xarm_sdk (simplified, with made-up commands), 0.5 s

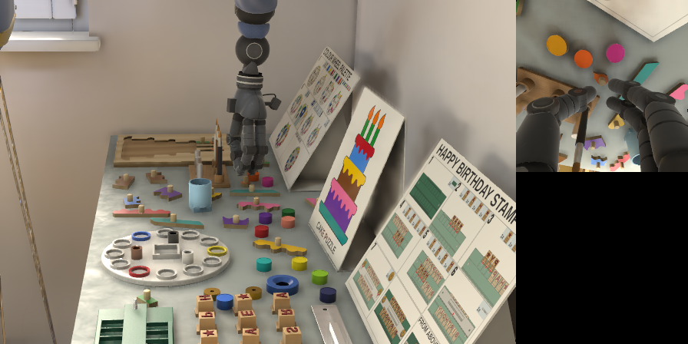R 664 -23 53, -8 -7 -99, 28 -96 5, 15, tips 0 -20 177, 15 18 178, -15 18 178. Camera 292 -1867 648, 21 93 -31, 98 -21 2
arm.set_servo_cartesian([664.4, -23.4, 52.9, 177.2, 5.8, 15.7])
arm.set_gripper_position(86)
arm.move_thumb(0.0, -19.8, 176.5)
arm.move_index(15.2, 18.3, 177.9)
arm.move_middle(-15.2, 18.0, 177.9)

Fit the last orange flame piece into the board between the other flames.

arm.set_servo_cartesian([664.5, -23.2, 33.2, 177.2, 5.7, 15.7])
arm.set_gripper_position(88)
arm.move_index(15.2, 18.4, 177.9)
arm.move_middle(-15.2, 17.4, 178.2)
